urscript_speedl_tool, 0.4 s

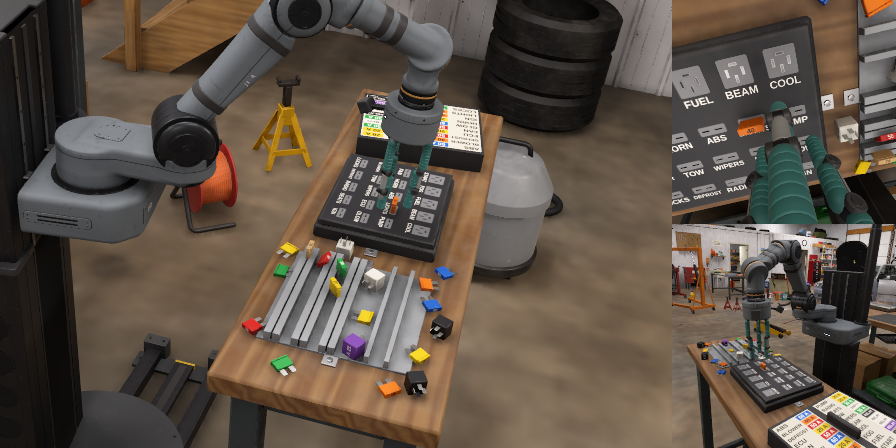R 196 840 1368, -6 100 2, 27 4 -96, 45. Base. Camera 927, 6 55 83, 99 -11 0

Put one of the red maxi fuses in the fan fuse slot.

speedl(in_tool([-0.215, 0.150, 0.042, -0.04, 0.08, 0.02]), a=5)
rq_move(166)
set_base([0.000, 0.000, 0.000])
